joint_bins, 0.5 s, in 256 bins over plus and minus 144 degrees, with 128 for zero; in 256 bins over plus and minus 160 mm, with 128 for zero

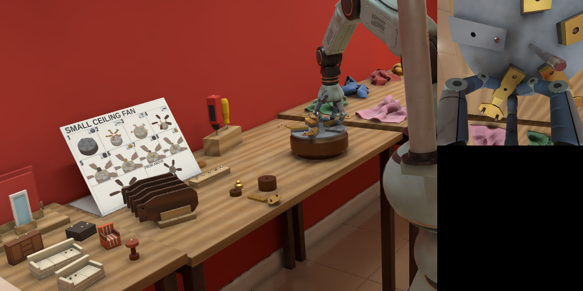R joints 35 59 66 2 47 -20, 524 -391 98, 5 -7 -100, 96 -28 6, 24, tips 0 -26 132, 13 12 130, -13 12 130. Torso joints 314. Base. Camera -505 1228 617, 68 -67 -29, -72 -68 -11

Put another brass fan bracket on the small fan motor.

128 128 128 129 128 127 52 128 119 131 132 134 130 124 134 130 128 128 128 128
